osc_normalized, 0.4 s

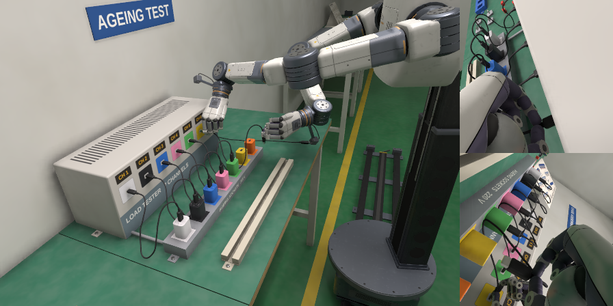R 528 139 146, 98 -15 -12, 15 99 0, 0, tips 17 37 107, 19 51 109, 7 45 62, -10 44 56, -22 42 50. L 708 130 128, 9 -4 -100, -22 -98 2, 0, tips 17 -35 107, 19 -49 108, 7 -46 62, -10 -44 55, -22 -42 51. Base. Camera 464 1112 608, 16 -86 -49, -99 -14 -7

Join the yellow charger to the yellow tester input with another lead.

[0.000, 0.000, 0.000, 0.000, 0.000, 0.000, 1.00, 0.000, 0.000, 0.000, 0.000, 0.000, 0.000, 0.000, 0.000, 0.000, 0.000, 0.000, 0.000, 0.000, 0.000, 0.000, 0.050, -0.023, -0.001, 0.010, -0.007, -0.022, 1.00, -0.001, -0.007, -0.008, -0.001, 0.012, -0.011, 0.000, 0.000, 0.000, 0.000, 0.000, 0.000, 0.000, 0.000, 0.000, 0.000, 0.000, 0.000]
